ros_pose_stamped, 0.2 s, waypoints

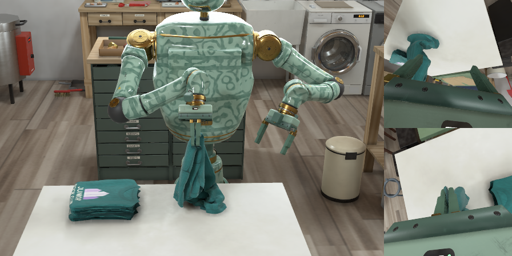R 466 -50 1066, 54 -2 -84, -7 -100 -2, 5. L 359 221 1002, 35 -44 -82, 78 63 0, 110. Base. Camera 2116 -125 1803, -92 4 -38, 4 100 1
right_pose: {position: {x: 0.4656, y: -0.0499, z: 1.0663}, orientation: {x: -0.958, y: 0.037, z: -0.284, w: 0.001}}
right_gripper: {position: 0.0046}
left_pose: {position: {x: 0.3593, y: 0.2208, z: 1.0023}, orientation: {x: 0.413, y: 0.861, z: -0.129, w: 0.267}}
left_gripper: {position: 0.1100}
base: {forward: 0.0000, left: 0.0000, turn_left: 0.000}

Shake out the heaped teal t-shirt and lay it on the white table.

right_pose: {position: {x: 0.4638, y: -0.0474, z: 1.1089}, orientation: {x: -0.948, y: 0.000, z: -0.317, w: 0.013}}
right_gripper: {position: 0.0034}
left_pose: {position: {x: 0.3593, y: 0.2209, z: 1.0024}, orientation: {x: 0.413, y: 0.861, z: -0.129, w: 0.267}}
